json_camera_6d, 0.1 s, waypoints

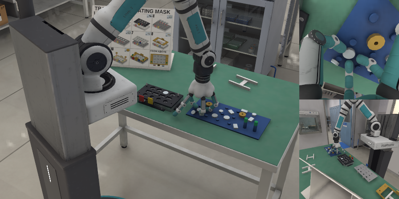R 210 45 1561, 1 83 56, 63 43 -65, 29, tips 0 -22 132, 112 -36 129, 13 18 132, -13 18 133, -109 -35 133. Base. Camera 919, -1 -83 -56
{"arm": {"position": [0.210, 0.045, 1.561], "rotation": [0.779, -0.354, 0.517, 0.627, 0.429, -0.650], "gripper": 0.029, "thumb": [0.000, -0.022, 0.132], "index": [0.112, -0.036, 0.129], "middle": [0.013, 0.018, 0.132], "ring": [-0.013, 0.018, 0.133], "little": [-0.109, -0.035, 0.133]}, "base": [0.000, 0.000, 0.000]}

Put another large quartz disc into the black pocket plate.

{"arm": {"position": [0.210, 0.045, 1.560], "rotation": [0.777, -0.357, 0.519, 0.630, 0.428, -0.648], "gripper": 0.020, "thumb": [0.000, -0.017, 0.132], "index": [0.112, -0.036, 0.129], "middle": [0.010, 0.014, 0.132], "ring": [-0.010, 0.014, 0.133], "little": [-0.113, -0.036, 0.129]}, "base": [0.000, 0.000, 0.000]}
